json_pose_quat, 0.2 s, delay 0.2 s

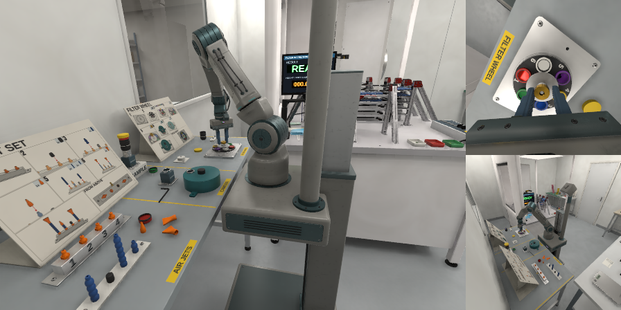R 341 -349 57, 0 -1 -100, 76 65 -1, 32. Base. Camera -36 757 420, 26 -90 -35, -96 -27 -5
{"arm": {"position": [0.341, -0.349, 0.057], "rotation": [0.002, 0.419, 0.908, -0.006], "gripper": 0.032}, "base": [0.000, 0.000, 0.000]}

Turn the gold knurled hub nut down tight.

{"arm": {"position": [0.339, -0.358, 0.057], "rotation": [0.003, 0.420, 0.908, -0.002], "gripper": 0.030}, "base": [0.000, 0.000, 0.002]}
